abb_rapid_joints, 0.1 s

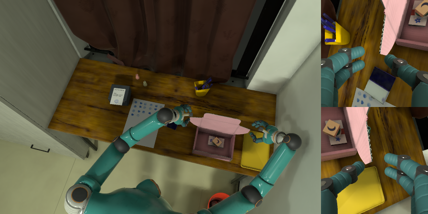R joints 52 56 19 65 70 -105 3, 558 -480 1041, 42 47 -78, 91 -22 35, 30, tips 0 -24 146, 12 23 147, -12 23 147. L joints 78 4 -25 82 34 -95 64, 564 -133 1050, 44 -41 -80, -90 -20 -40, 29, tips 0 24 145, 12 -23 146, -12 -23 146. Torso joints 473. Base. Camera 43 -156 2242, 41 13 -90, 23 -97 -4
T_ROB_R: MoveAbsJ [51.8,56.3,18.6,65.0,70.5,-105.4,2.8], vmax, fine, tool0;
T_ROB_R: g_MoveTo 30.0;
T_ROB_R: Set_thumb [0.0,-24.0,145.6];
T_ROB_R: Set_index [11.5,22.8,146.8];
T_ROB_R: Set_middle [-11.5,23.4,146.7];
T_ROB_L: MoveAbsJ [77.8,3.6,-24.8,81.6,33.8,-94.5,63.6], vmax, fine, tool0;
T_ROB_L: g_MoveTo 29.5;
T_ROB_L: Set_thumb [0.0,23.9,145.5];
T_ROB_L: Set_index [11.5,-22.7,146.4];
T_ROB_L: Set_middle [-11.5,-22.7,146.4];
Set_torso [473.3];
Set_base [0.0,0.0,0.0];

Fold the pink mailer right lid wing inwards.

T_ROB_R: MoveAbsJ [51.9,56.6,18.2,64.6,71.0,-105.3,2.4], vmax, fine, tool0;
T_ROB_R: g_MoveTo 29.6;
T_ROB_R: Set_thumb [0.0,-24.0,145.8];
T_ROB_R: Set_index [11.5,22.9,146.3];
T_ROB_R: Set_middle [-11.5,23.3,146.3];
T_ROB_L: MoveAbsJ [78.0,3.6,-24.8,81.7,33.8,-94.6,63.6], vmax, fine, tool0;
T_ROB_L: g_MoveTo 30.4;
T_ROB_L: Set_thumb [0.0,24.6,145.8];
T_ROB_L: Set_index [11.5,-23.1,146.5];
T_ROB_L: Set_middle [-11.5,-23.1,146.5];
Set_base [0.0,0.2,0.0];
